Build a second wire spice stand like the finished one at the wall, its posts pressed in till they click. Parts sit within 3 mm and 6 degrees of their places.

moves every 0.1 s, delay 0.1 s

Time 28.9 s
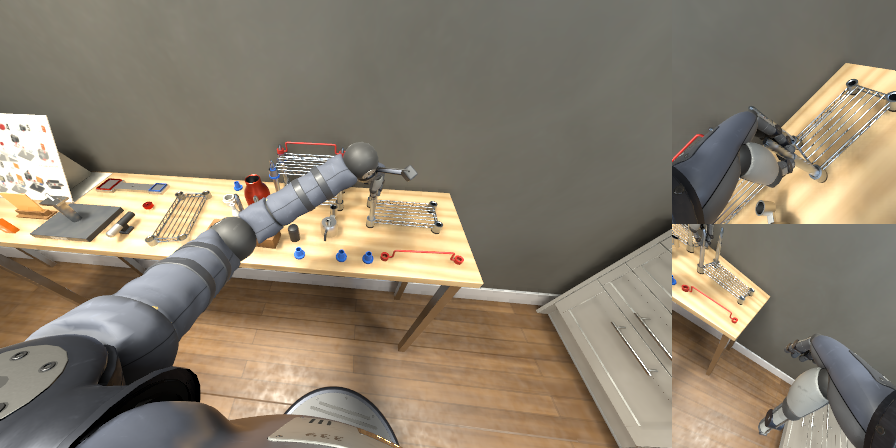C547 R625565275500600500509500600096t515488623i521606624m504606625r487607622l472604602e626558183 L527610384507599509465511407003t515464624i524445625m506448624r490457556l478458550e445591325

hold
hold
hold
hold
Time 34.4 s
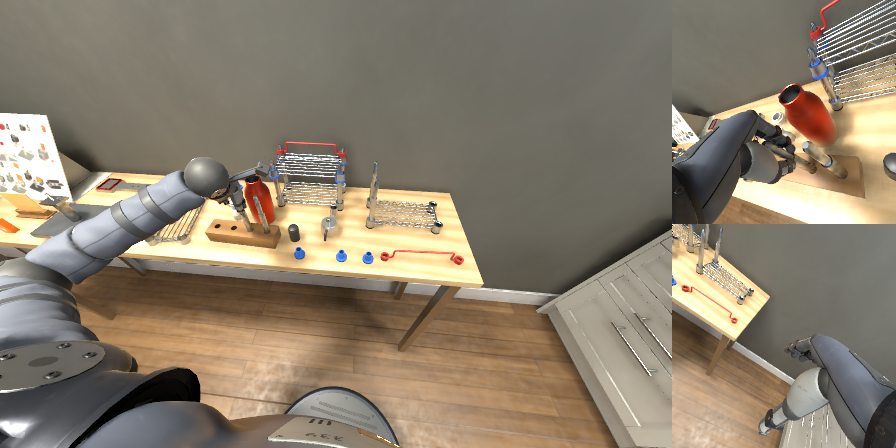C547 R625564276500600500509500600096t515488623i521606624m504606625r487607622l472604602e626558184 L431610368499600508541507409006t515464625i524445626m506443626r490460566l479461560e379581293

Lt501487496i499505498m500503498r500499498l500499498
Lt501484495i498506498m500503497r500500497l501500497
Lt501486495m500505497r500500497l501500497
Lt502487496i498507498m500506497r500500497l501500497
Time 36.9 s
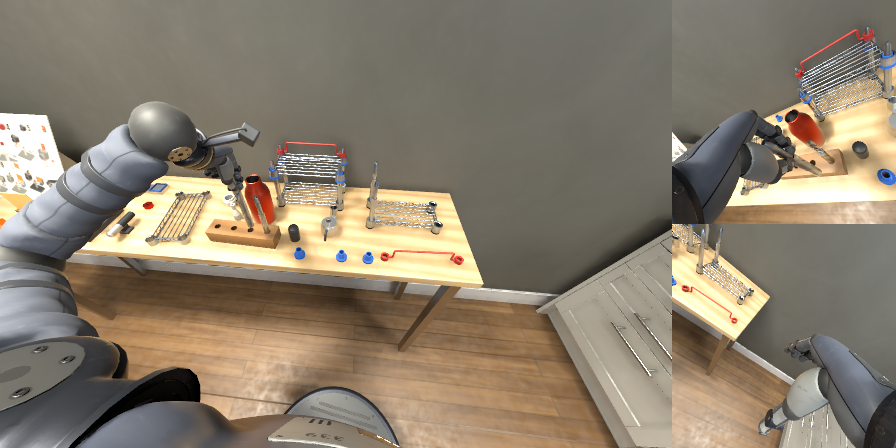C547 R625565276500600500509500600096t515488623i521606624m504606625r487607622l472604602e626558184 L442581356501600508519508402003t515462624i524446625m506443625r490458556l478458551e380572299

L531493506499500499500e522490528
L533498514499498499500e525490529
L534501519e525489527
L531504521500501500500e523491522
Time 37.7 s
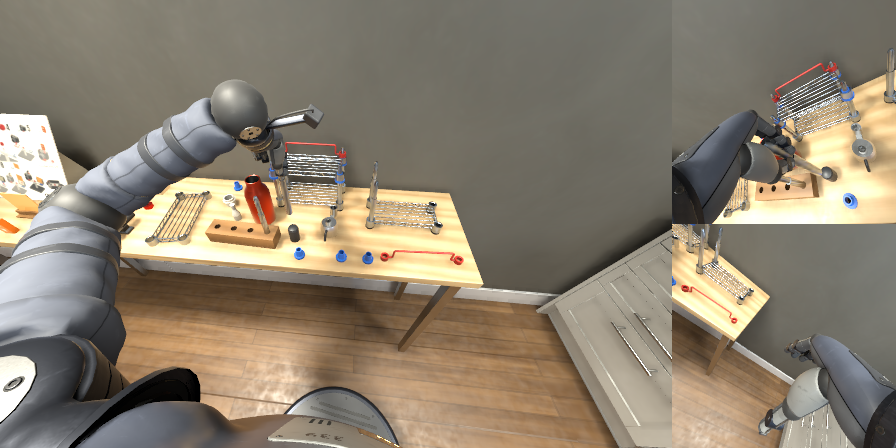C547 R625565276500600500509500600096t515488623i521606624m504606625r487607622l472604602e626558183 L467579366502600508515507401003t515462624i524446625m506443625r490458556l478458551e398565318

hold
hold
hold
hold
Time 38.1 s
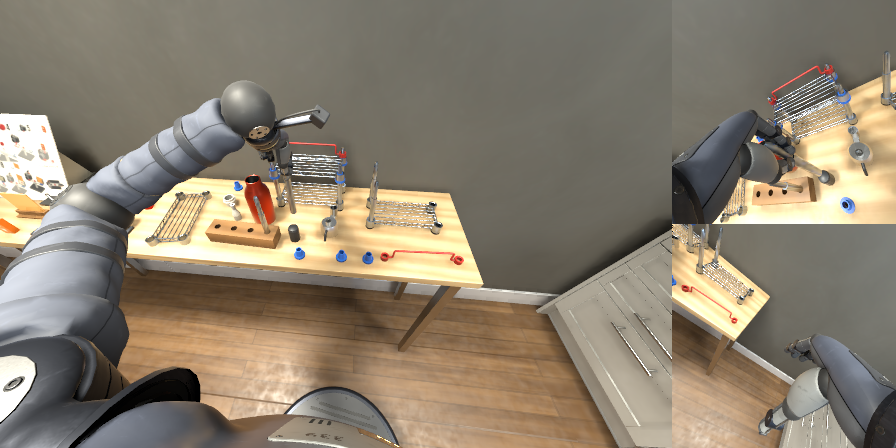C547 R625565276500600500509500600096t515488623i521606624m504606625r487607622l472604602e626558184 L469579367502600508514507401003t515462624i524446625m506443625r490458556l478458551e400566319

B500500497
B500500487
B500500472
R501500498 B500500457
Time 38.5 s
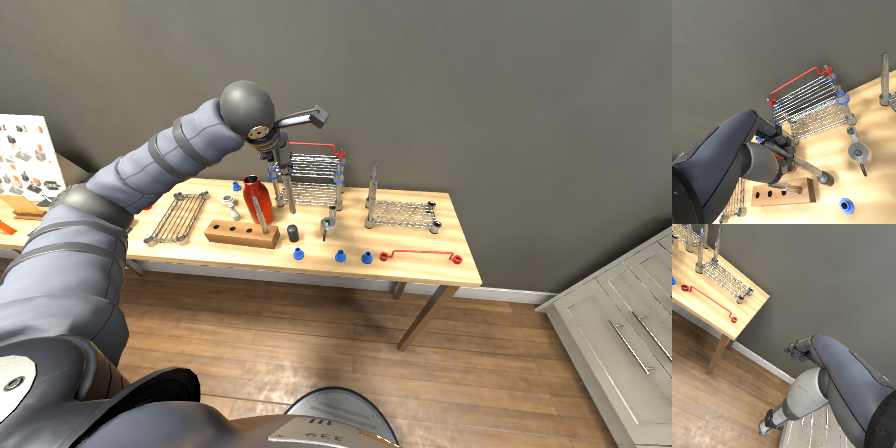C547 R625565276500600500509500600096t515488623i521606624m504606625r487607622l472604602e626558183 L469579367502600508514507401003t515462624i524446625m506443625r490458556l478458551e400566319

L502499499 B500500446
L503499500 B500500437
R501500499 B500500431
B500500428
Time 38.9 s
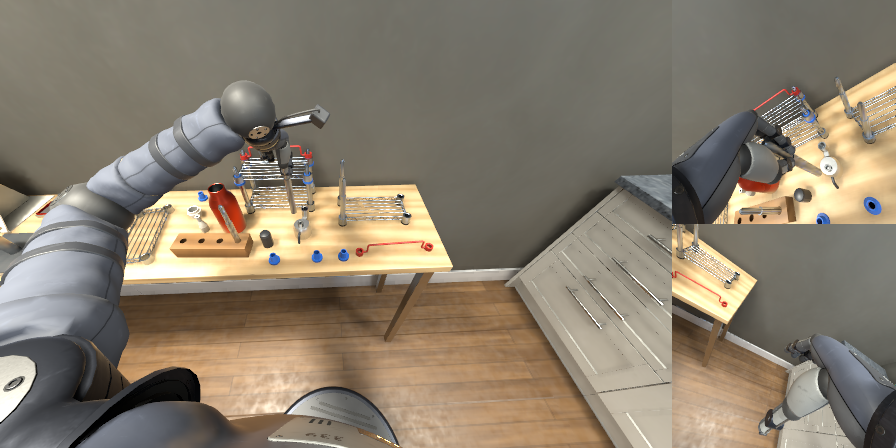C547 R625565275500600500509500600096t515488623i521606624m504606625r487607622l472604602e626558183 L469579367502600508514507401003t515462624i524446625m506443625r490458556l478458551e400566319

B500500428
B500500431
B500500438
B500500447
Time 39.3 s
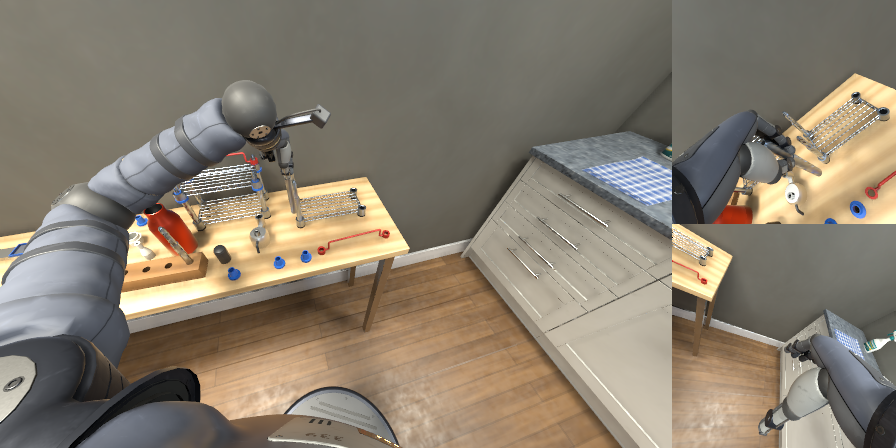C547 R625565275500600500509500600096t515488623i521606624m504606625r487607622l472604602e626558183 L469579367502600508514507401003t515462624i524446625m506443625r490458556l478458551e400566319

B500500458
L498500500 B500500470
R498500501 B500500485
R498500502 L498500499
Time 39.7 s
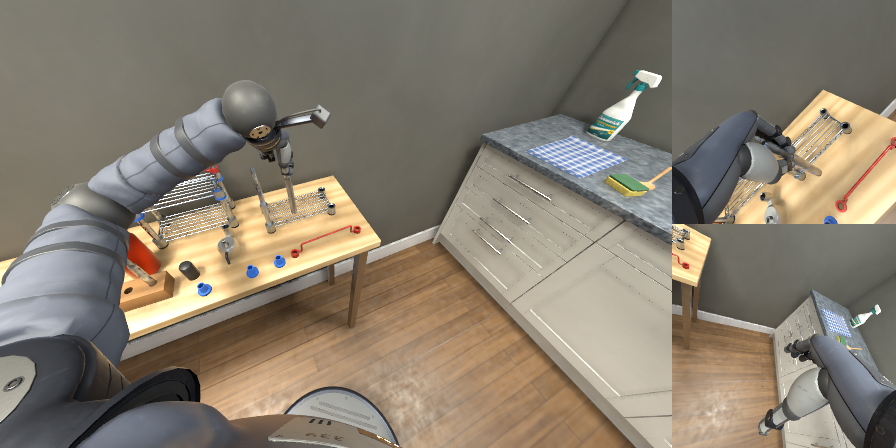C547 R625565275500600500509500600096t515488623i521606624m504606625r487607622l472604602e626558183 L469579367502600508514507401003t515462624i524446625m506443625r490458556l478458551e400566319

hold
hold
hold
L500499500
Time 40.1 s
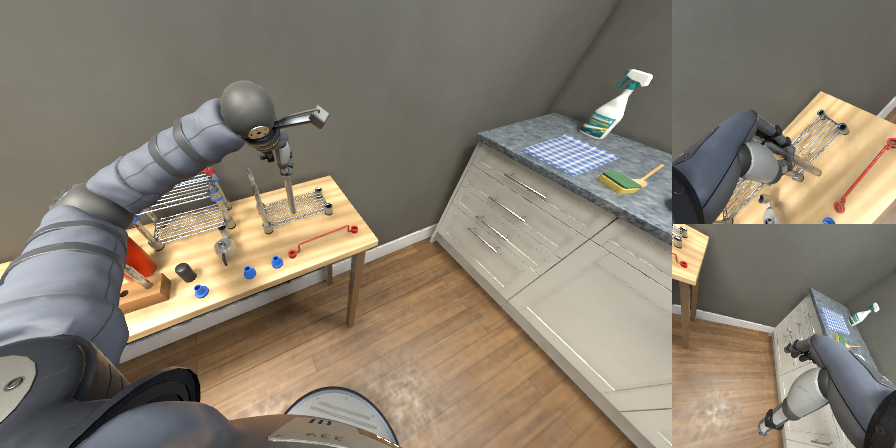C547 R625565276500600500509500600096t515488623i521606624m504606625r487607622l472604602e626558183 L469579367502600508514507401003t515462624i524446625m506443625r490458556l478458551e400566319

hold
hold
L500500501
L501500506500501500500
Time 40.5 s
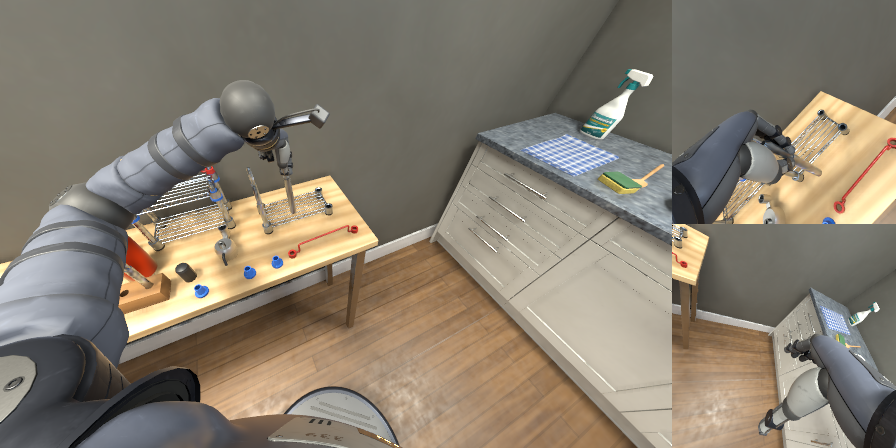C547 R625565276500600500509500600096t515488623i521606624m504606625r487607622l472604602e626558184 L469579367502600508514507401003t515462624i524446625m506443625r490458556l478458551e400566319

L504500513
L506500523500502500500
L508501531500503500500
L509501534501503500500
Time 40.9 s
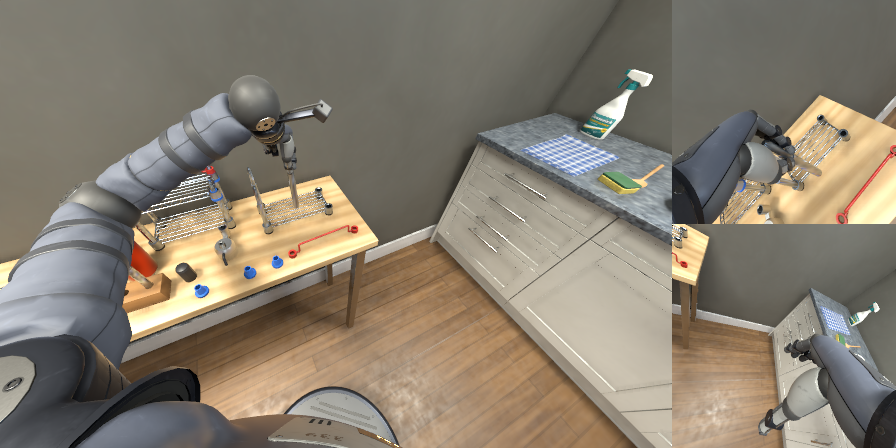C547 R625565276500600500509500600096t515488623i521606624m504606625r487607622l472604602e626558184 L470579375502600507512507401003t515462624i524446625m506443625r490458556l478458551e402566321

L509501536501503500500
L510502539500503500500
L511502543
L513506550501501499500e526494512
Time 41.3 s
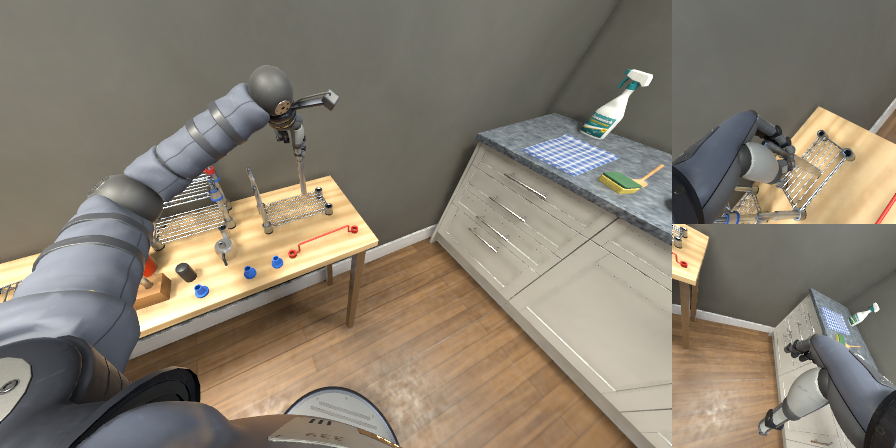C547 R625565276500600500509500600096t515488623i521606624m504606625r487607622l472604602e626558184 L475580391502600507507507400003t515462624i524446625m506443625r490458556l478458551e410566325

L514511554502501499500
L513519551501502500500
L511525544501502500500
L508527534t502486495i499506498r500499500
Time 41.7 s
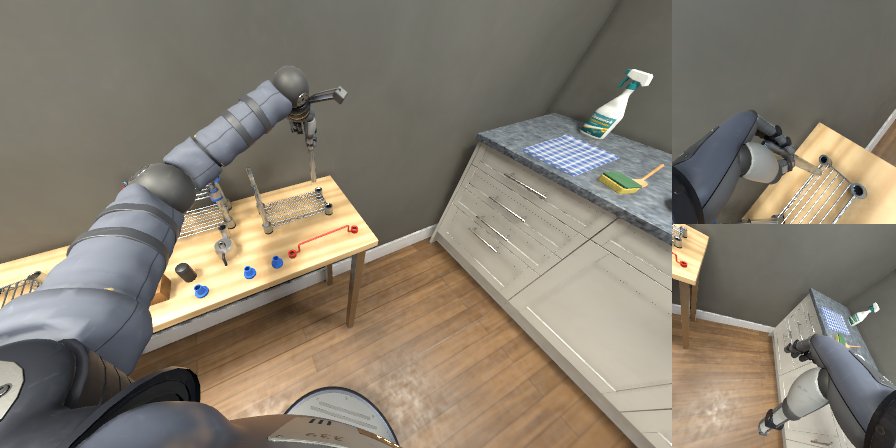C547 R625565276500600500509500600096t515488623i521606624m504606625r487607622l472604602e626558183 L480586413503600507505507400003t515462624i524446625m506443625r490458556l478458551e423564330

L505526523501501500500
L503521513
L501515506
L500507502
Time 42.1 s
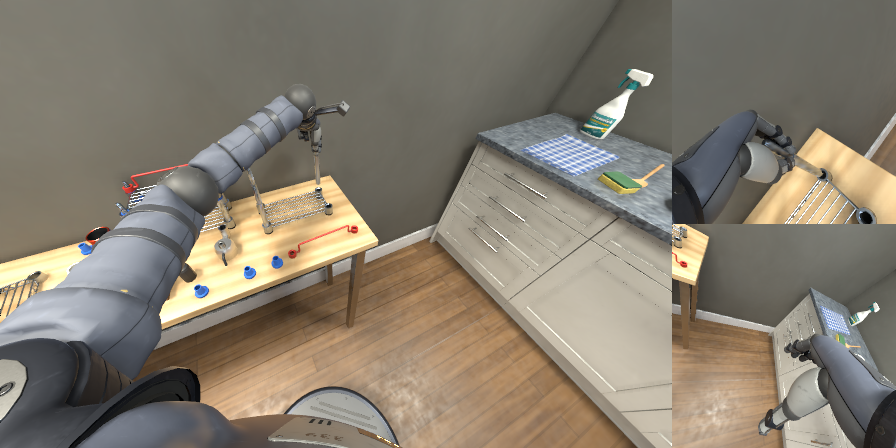C547 R625565276500600500509500600096t515488623i521606624m504606625r487607622l472604602e626558183 L482597422503600507504507400003t515462624i524446626m506443625r490457556l478458551e432566332

L500502500501500499500
hold
L500500499
L500500499
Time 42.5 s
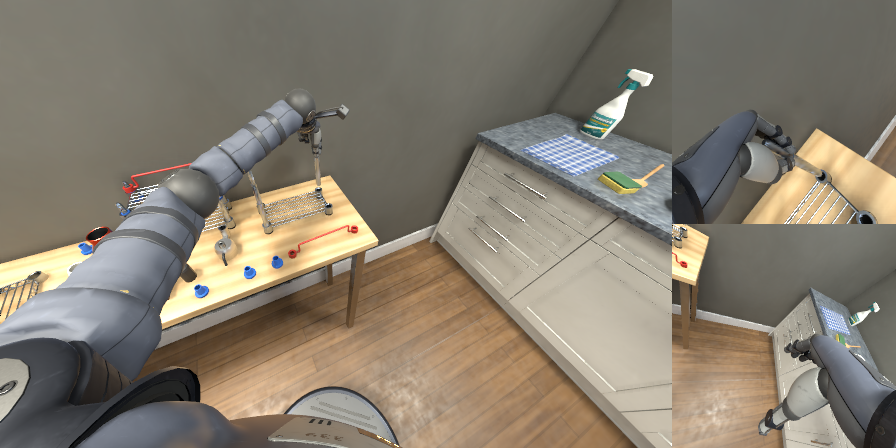C547 R625565276500600500509500600096t515488623i521606624m504606625r487607622l472604602e626558184 L482598423504600508504508400002t515462624i524446626m506443625r490457556l478458551e432568332

L499505498
L498510498
L498511498
L499511499
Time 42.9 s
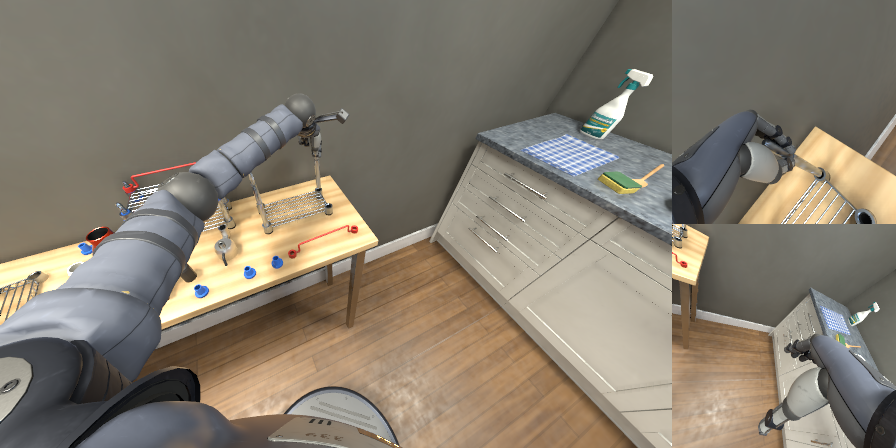C547 R625565276500600500509500600096t515488623i521606624m504606625r487607622l472604602e626558184 L482601422504600508504508400002t515462624i524446626m506443625r490457556l478458551e431569331

L500513500
L500515500
L500516500
L500516500
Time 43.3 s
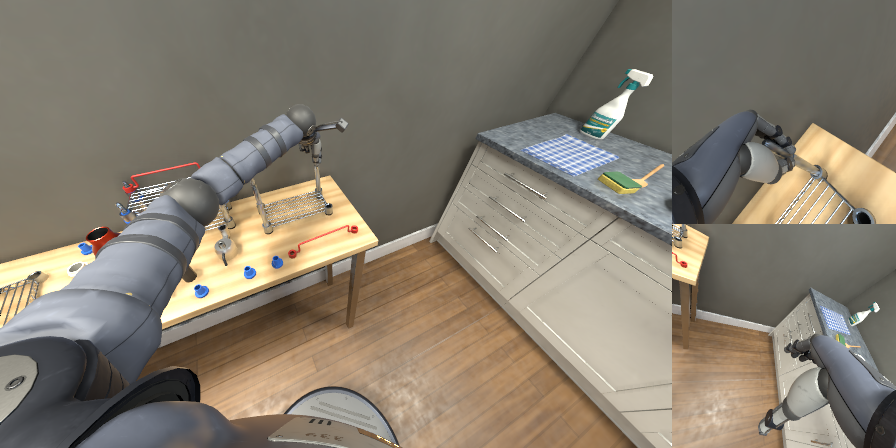C547 R625565276500600500509500600096t515488623i521606624m504606625r487607622l472604602e626558183 L482607422504600508504508400002t515462624i524446626m506443625r490457556l478458551e431572331

L500514500
L500513500
L499517500
L499521500
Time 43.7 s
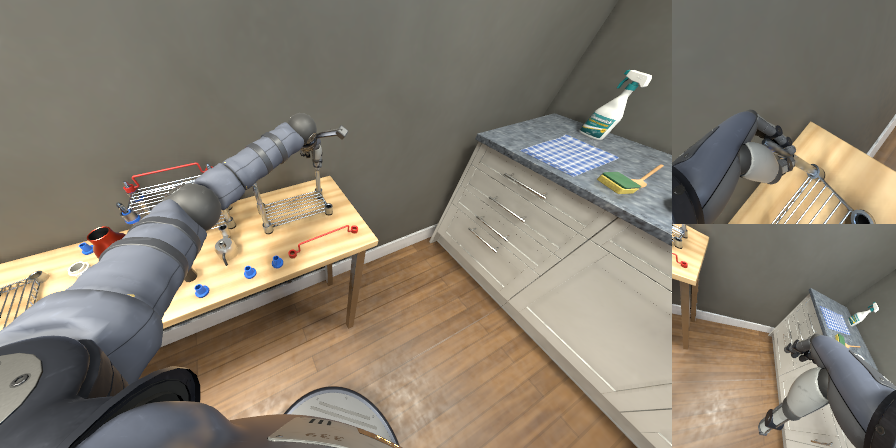C547 R625565276500600500509500600096t515488623i521606624m504606625r487607622l472604602e626558184 L482610423504599510504509401002t516462624i524447625m506443624r490457556l478458551e431574331

L499521501t501486495i498507497m500506498
Le499502499
hold
hold
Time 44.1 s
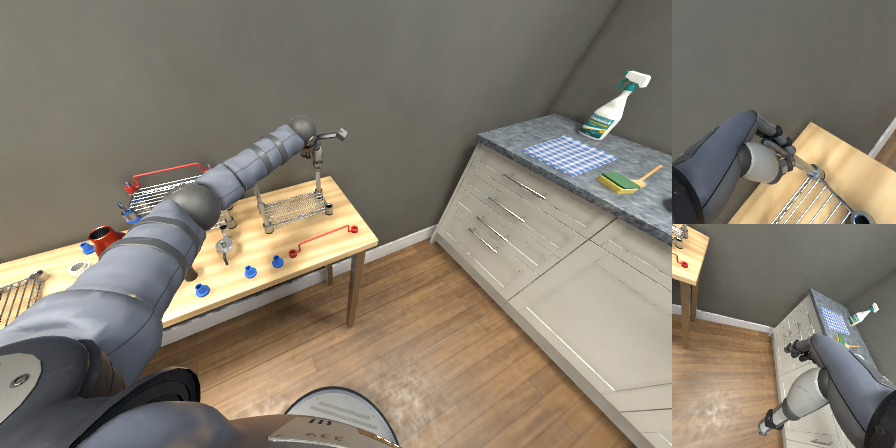C547 R625565276500600501509499600096t515488623i521606624m504606625r487607622l472604602e626558185 L482611423504599510504510401002t516462624i524447625m506443623r490457556l478458551e431574331

L499507500
L499497500
L499494501
L499493500
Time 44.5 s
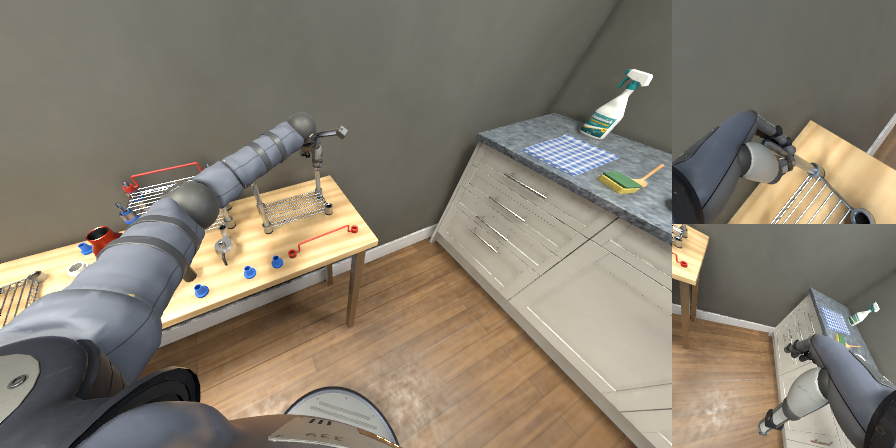C547 R625565275500600500509500600096t515488623i521606624m504606625r487607622l472604602e626558183 L482610422504600508504508400002t516462624i525447625m506443624r490457556l478458551e430573330

L500493499
hold
hold
hold
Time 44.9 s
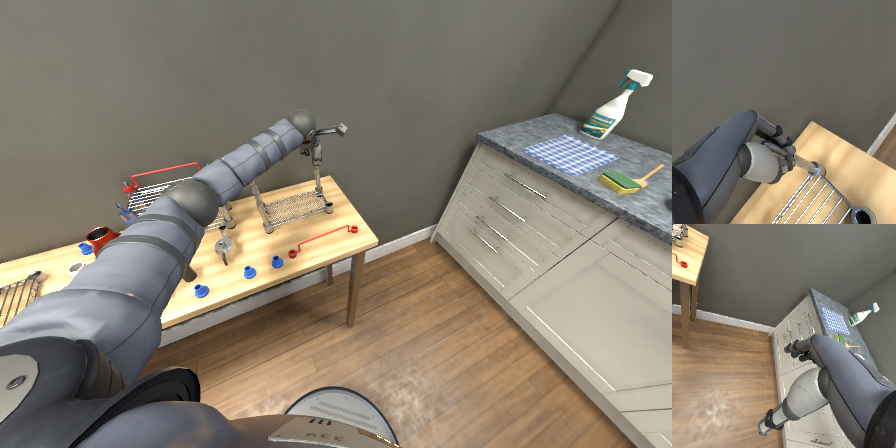C547 R625565276500600500509500600096t515488623i521606624m504606625r487607622l472604602e626558184 L482608422504600508504508400002t516462624i525447625m506443624r490457556l478458551e430573331

hold
hold
L500501499t500490497i498505498m500505498
L500504499t500497499i499502499m500502499
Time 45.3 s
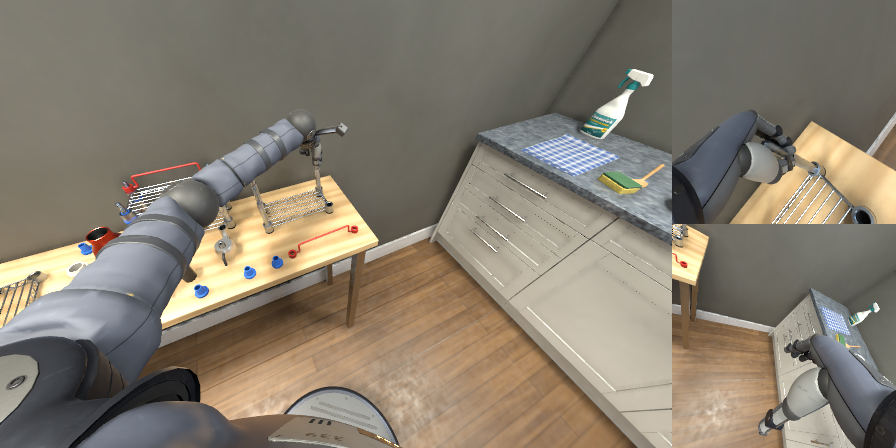C547 R625565276500600500509500600096t515488623i521606624m504606625r487607622l472604602e626558183 L482609422504600508504508400002t516462624i525447625m506443624r490457556l478458551e431573330

L500504500t500501500i500499500m500499500
Lt500502500i500498500m500498500
Lt500503500i500497500m500497500
L499498499t500504500i500497500m500496500
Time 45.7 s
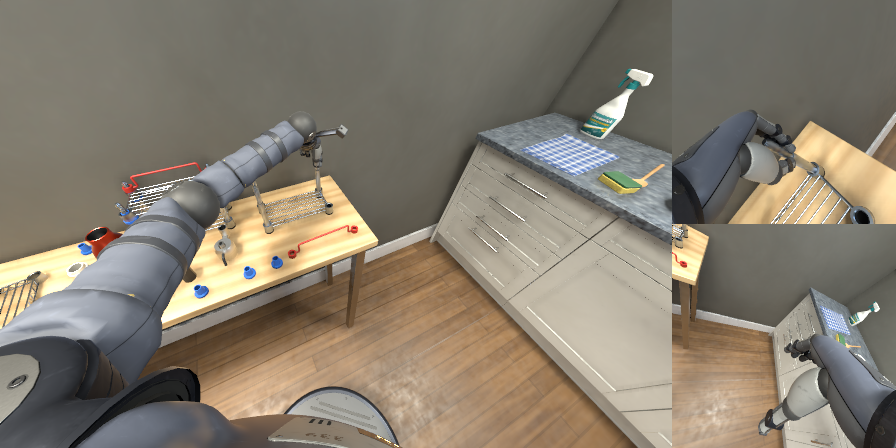C547 R625565276500600500509500600096t515488623i521606624m504606625r487607622l472604602e626558183 L482610422504600508504508400007t516464624i525444626m506440625r490457556l478458551e431573330

L499491499t500508500i499490499m500491500r500501502l500502504
L499483499i499490499m500493500r500502506l500501503
L500473500t499504500i499492499m500498500r500501504l501502506
L500468499t499502500i499499500l500500503
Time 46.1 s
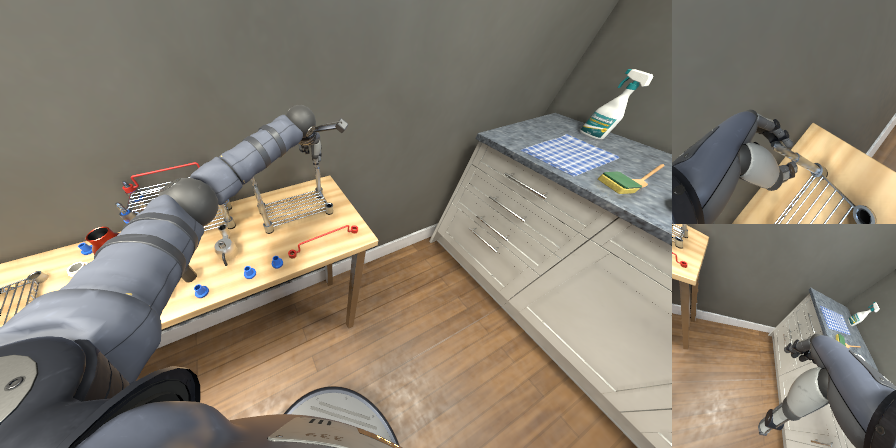C547 R625565276500600500509500600096t515488623i521606624m504606625r487607622l472604602e626558183 L481605422504600508504508400023t516471624i524433625m506432625r490459560l478459554e430572331

L499471498m500502501r500500502l500500503
L494478495500501500500i500502501l500500502
L485482487500502500500r500500502
L474484479500502500500r500500502
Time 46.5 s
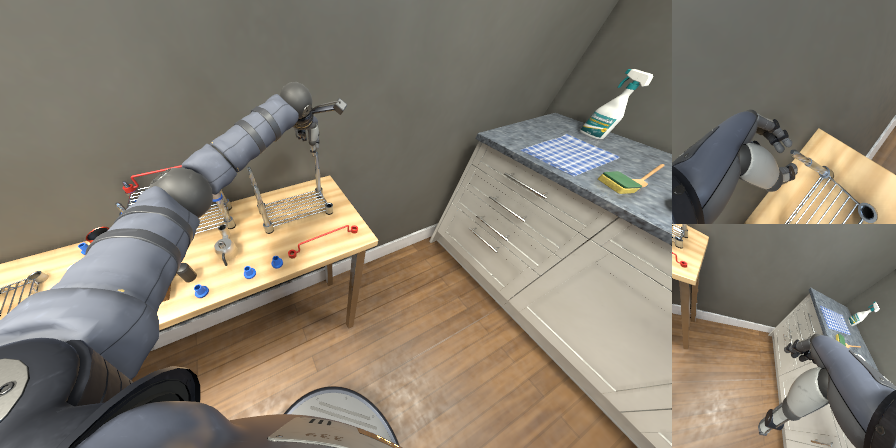C547 R625565276500600500509500600096t515488623i521606624m504606625r487607622l472604602e626558184 L480593420504600508503508400023t515472624i524434625m506434625r490459562l478460558e429567331

L464484470500503500500l501500501e453497486
L457483464500504500500r500500502e447497480
L454484460499504500500l500501501e447497475
L454487459499504500500r500501501l500501501
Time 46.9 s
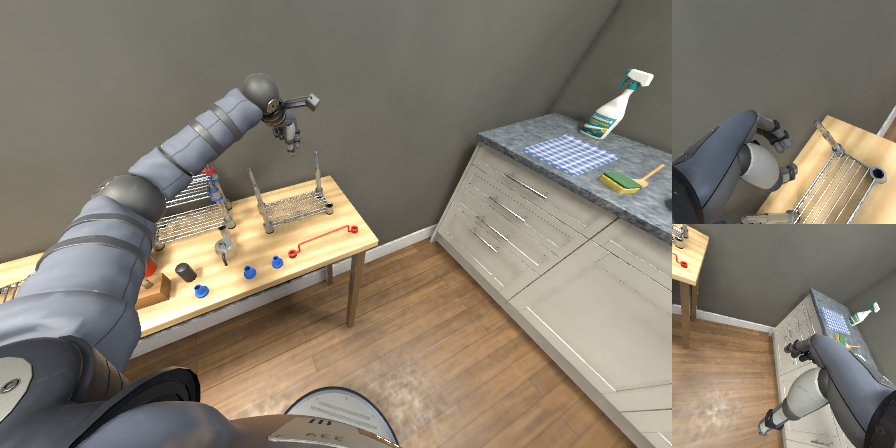C547 R625565276500600500509500600096t515488623i521606624m504606625r487607622l472604602e626558184 L464586407504600509498509400023t515472624i524434626m506434625r490459565l479460559e410566325

L454493458499504501500r500501501
L455498456499503501500
L455500455499502500500
L455500455
